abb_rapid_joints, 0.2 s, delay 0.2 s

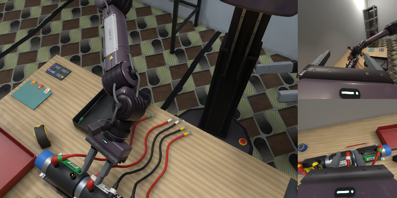R joints 39 39 -55 82 -15 -56 -95, 676 -255 171, 70 -22 -68, -30 -95 0, 42. L joints 6 66 -13 130 -23 16 -137, 462 77 465, 41 -91 -7, -85 -36 -39, 110. Torso joints 923. Camera 889 -1 875, -56 -24 -79, -39 92 0
T_ROB_R: MoveAbsJ [38.6,38.6,-55.4,81.8,-14.7,-55.5,-95.3], vmax, fine, tool0;
T_ROB_R: g_MoveTo 42.0;
T_ROB_L: MoveAbsJ [6.3,66.1,-13.1,130.0,-22.6,16.3,-137.2], vmax, fine, tool0;
T_ROB_L: g_MoveTo 110.0;
Set_torso [923.2];

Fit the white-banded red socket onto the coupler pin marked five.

T_ROB_R: MoveAbsJ [39.9,36.4,-58.3,75.5,-11.5,-51.8,-96.7], vmax, fine, tool0;
